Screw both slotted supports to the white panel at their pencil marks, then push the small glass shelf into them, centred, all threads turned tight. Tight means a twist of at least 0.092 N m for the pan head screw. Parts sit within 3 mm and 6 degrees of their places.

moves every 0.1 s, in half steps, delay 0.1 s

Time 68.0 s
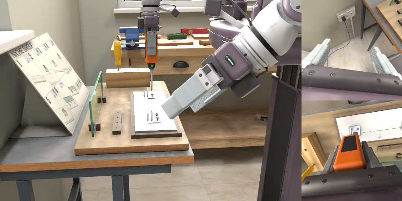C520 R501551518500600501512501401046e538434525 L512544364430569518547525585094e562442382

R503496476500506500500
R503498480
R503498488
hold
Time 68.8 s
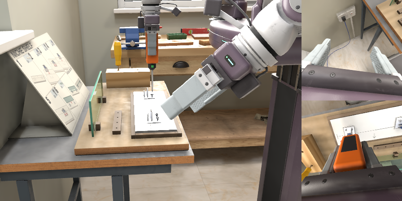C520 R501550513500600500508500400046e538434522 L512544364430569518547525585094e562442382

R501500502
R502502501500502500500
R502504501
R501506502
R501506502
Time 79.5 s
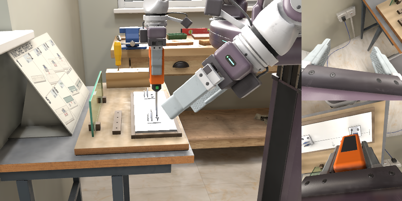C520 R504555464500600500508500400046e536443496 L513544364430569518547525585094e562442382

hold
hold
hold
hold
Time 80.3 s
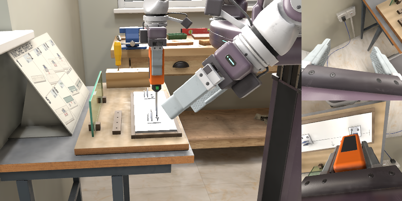C520 R504555464500600500510500400046e536444496 L513544364430569518547525585094e562442382

R501502502500500500500
R501498502500498500500
R501494502500498500500
R501488502
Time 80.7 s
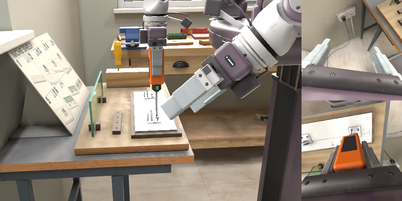C520 R504555464500600500511500401046e536443496 L512544364430569518547525585094e562442382

R501480502
R502474501
R503476497
R504484487500502500500
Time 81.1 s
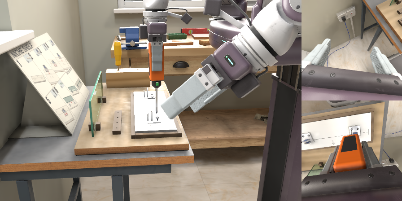C520 R504551464500600500511500401046e537442497 L512544364430569518547525585094e562442382

R503492476500506500500
R503496474
R504498478498504499500
R501498490
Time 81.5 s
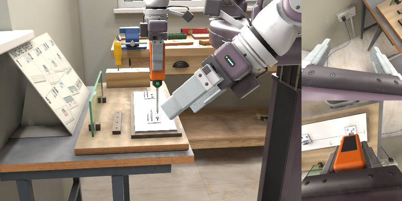C520 R505550459500600501508501400046e537442495 L512544364430569518547525585094e562442382

R502498499
R501496502
hold
hold
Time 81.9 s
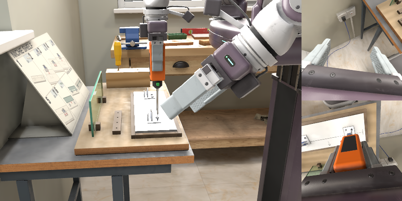C520 R505550458500600500507500400046e537442494 L512544364430569518547525585094e562442382

R502500501
R502502501
R501504502
R501506502
R501506502
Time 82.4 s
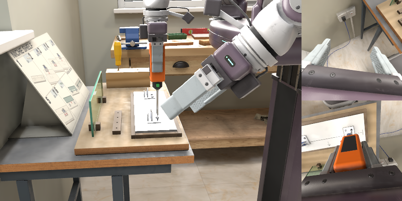C520 R505551458500600500507500400046e537443493 L512544364430569518547525585094e562442382

R501504502
R503504503
R503506503
R501508502
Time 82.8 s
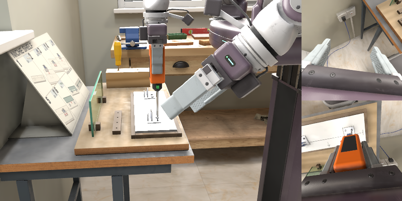C520 R505552458500600500507500400046e536444493 L512544364430569518547525585094e562442382

hold
R501510502
hold
hold
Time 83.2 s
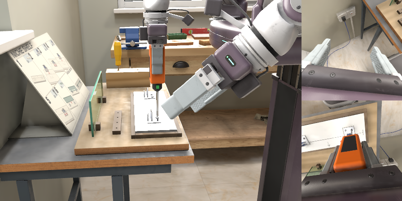C520 R505553458500600500507500400046e536444493 L513544364430569518547525585094e562442382

R503510503
R501510502
R501510502
R501510502
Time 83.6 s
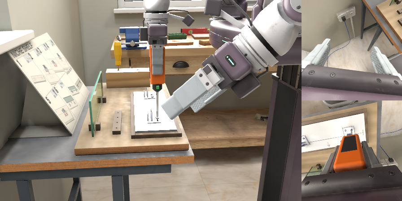C520 R505553458500600500507500400046e536444493 L513544364430569518547525585094e562442382

hold
R503510503
R503510503
R501510502
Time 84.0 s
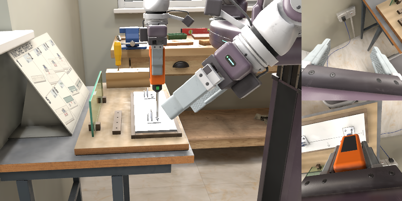C520 R505553458500600500507500400046e536444493 L513544364430569518547525585094e562442382

R501510502
R501510502
hold
R503510503
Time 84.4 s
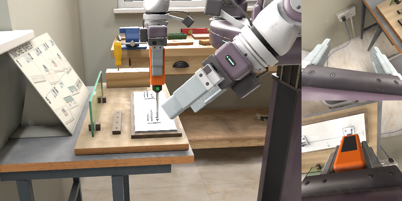C520 R505554458500600500507500400046e536444492 L513544364430569518547525585094e562442382

R503510503
R501510502
R501510502
R501510502
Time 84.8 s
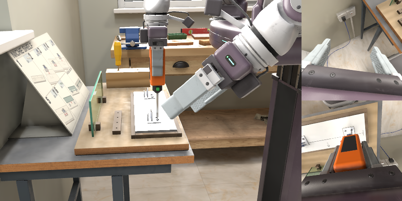C520 R505554458500600500507500400046e536445492 L513544364430569518547525585094e562442382

hold
R503510503
R503510503
R501510502
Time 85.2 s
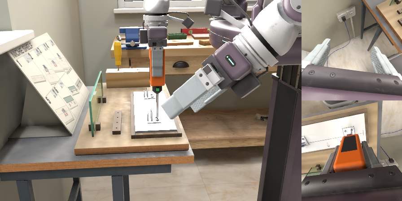C520 R505554458500600500507500400046e536445492 L513544364430569518547525585094e562442382

R501510502
R501510502
hold
R503510503
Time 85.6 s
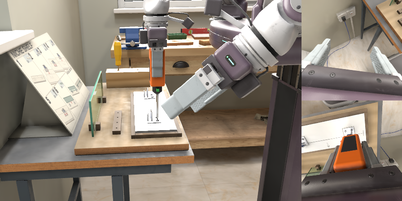C520 R505555458500600500507500400046e536445492 L513544364430569518547525585094e562442382

R503510503
R501510502
R501512502
hold
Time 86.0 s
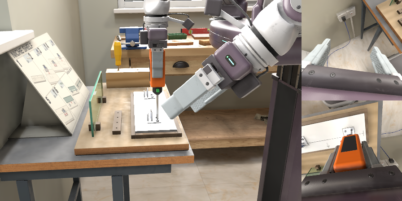C520 R505555458500600500507500400046e536445492 L513544364430569518547525585094e562442382

hold
hold
hold
hold
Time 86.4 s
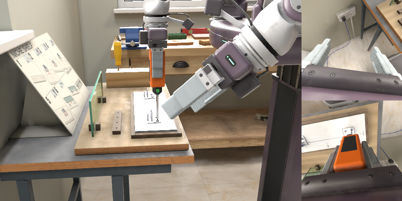C520 R505555458500600500509500400046e536445492 L513544364430569518547525585094e562442382

hold
hold
R503506503499502502500
R503500503499500502500
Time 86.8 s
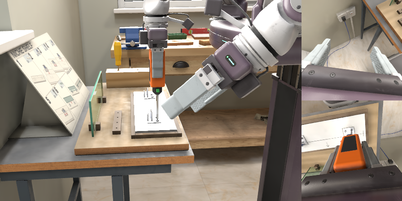C520 R505555458500600500509500400046e536445492 L513544364430569518547525585094e562442382

R501498502498498499500
R501494502498496499500
R501488502
R501480502500500500500
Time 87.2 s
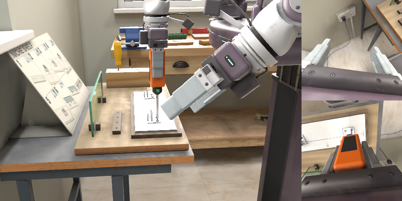C520 R505555458500600500511500401046e536445492 L512544364430569518547525585094e562442382

R503468505
R505462514
R509462536
R513468560
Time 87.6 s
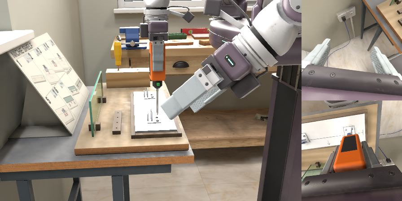C520 R505550459500600500511500401046e538441495 L512544364430569518547525585094e562442382

R518464584
R521456603502502501500
R520458616
R513462620
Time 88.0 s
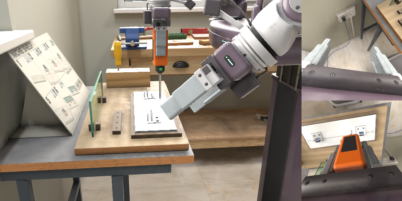C520 R508542475499600499511499401046e544433507 L512544364430569518547525585094e562442382

R503470623502502499500e525468559 Le499500502
R494478625e513468549 Le499502504
R486488625e505482541
R480494625e499494539
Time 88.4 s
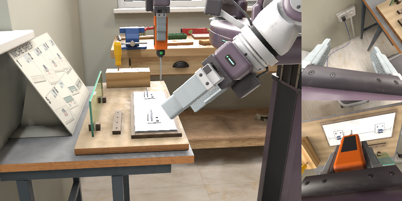C520 R508535501500600498510498400046e550425521 L513544364430569518547525585094e562442383

R474498625504502501500e490502537
R472502623e480506536
R471504612e474508534
R472504602504502499500e470510533
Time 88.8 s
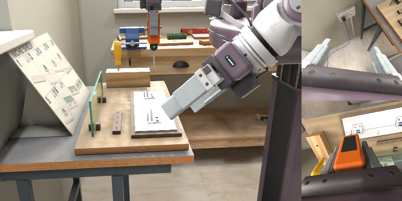C520 R502535527500600498509498400046e548425530 L513544364430569518547525585094e562442383

R470506593e468514535
R469508589e465516536
R468510585e465518538
R466510584e464520540
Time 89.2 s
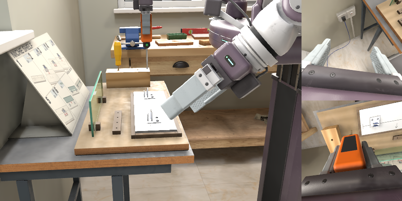C520 R495537547501600499508499400046e541428537 L512544364430569518547525585094e562442383

R466510584e465524542
R468512578502502501500e468526541
R475510561e474522532
R482504543e483514522
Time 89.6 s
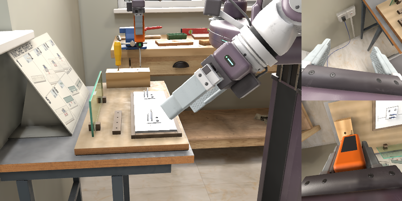C520 R488540564501600499507499400046e533433546 L512544364430569518547525585094e562442383

R492500523e492506512
Re499502504
hold
hold
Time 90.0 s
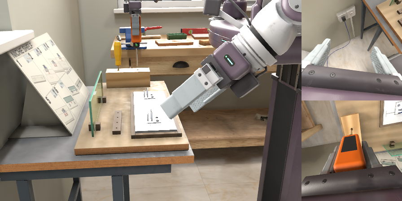C520 R485541570500600500507500400046e531435549 L512544365430569518547525585094e562442383

R504500499
R506506500
R504508499
R504508499
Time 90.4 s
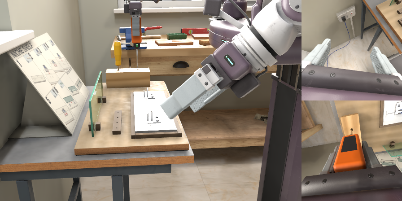C520 R485542569500600500507500400046e530435549 L512544365430569518547525585094e562442383

R502508501501500502500
R502510501
R502510501500500500500
R502510501
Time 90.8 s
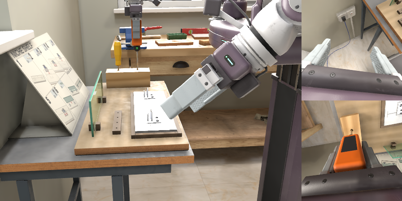C520 R485544569500600500507500400046e530436549 L512544365430569518547525585094e562442383

R502510501
R502510501
R502512501
R502514501
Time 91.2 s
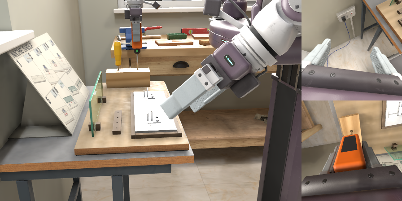C520 R485547569500600500507500400046e528438550 L512544365430570518547525585094e562442383

R502518501
R504522501
R504524501
R502524501
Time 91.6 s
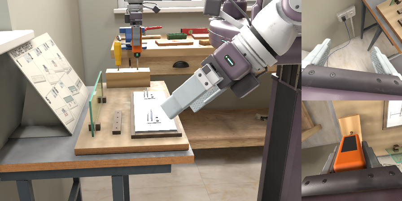C520 R485552569500600500507500400046e526440551 L512544365430569518547525585094e562442383

R502520501
R502516501
R502512501
R502506501
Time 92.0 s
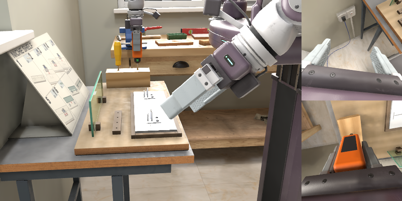C520 R486557569500600500507500400046e523444552 L512544365430570518547525585094e562442383

R502502501
R502500501
hold
hold
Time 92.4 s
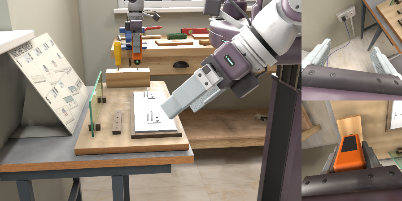C520 R485559569500600500507500400046e522445552 L512544365430569518547525585094e562442383

hold
R504500501500500500524
hold
R502498501
hold
